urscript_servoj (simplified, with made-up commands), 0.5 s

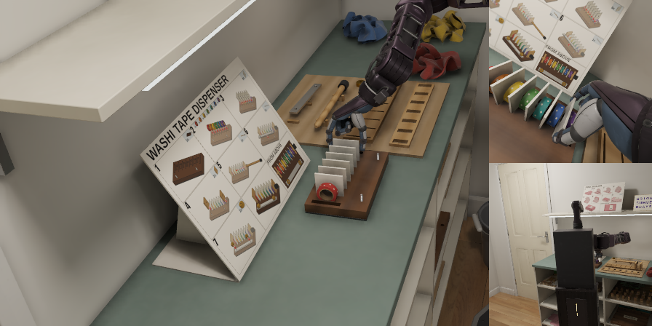R joints 84 35 -106 105 38 -64 110, 546 -64 60, 7 24 -97, 96 -28 0, 41, tips 12 3 105, 13 75 105, 6 38 53, -9 36 47, -18 35 43. Torso joints 663. Base. Camera 530 1129 785, 18 -83 -53, -98 -12 -14
servoj([1.4579, 0.6129, -1.8569, 1.8340, 0.6567, -1.1108, 1.9161])
rq_move(124)
set_thumb([0.012, 0.003, 0.105])
set_index([0.013, 0.075, 0.105])
set_middle([0.006, 0.038, 0.053])
set_ring([-0.009, 0.036, 0.047])
set_little([-0.018, 0.035, 0.043])
set_torso([0.663])
set_base([0.000, 0.000, 0.0000])

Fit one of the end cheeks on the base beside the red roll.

servoj([1.5031, 0.8809, -1.9055, 1.9893, 0.6396, -1.0293, 1.8481])
rq_move(74)
set_thumb([0.012, -0.008, 0.104])
set_index([0.013, 0.087, 0.104])
set_middle([0.006, 0.037, 0.062])
set_ring([-0.009, 0.034, 0.053])
set_little([-0.018, 0.034, 0.048])
set_torso([0.661])
